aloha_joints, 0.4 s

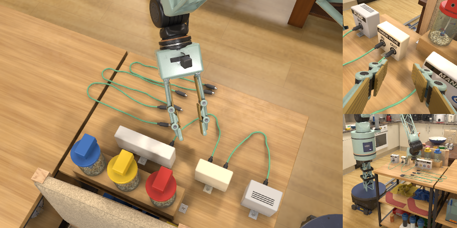R joints -8 69 81 26 76 17, 685 235 843, -69 34 -64, 44 90 0, 56. Torso joints 229. Base. Camera 381 518 1795, 36 -25 -90, -63 -78 -3
[-0.135, 1.205, 1.420, 0.457, 1.321, 0.290, 0.32, 0.229, 0.000, 0.000, 0.000]

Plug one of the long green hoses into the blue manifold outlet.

[-0.225, 1.279, 1.186, 0.280, 1.494, 0.231, 0.32, 0.229, 0.000, 0.000, 0.000]
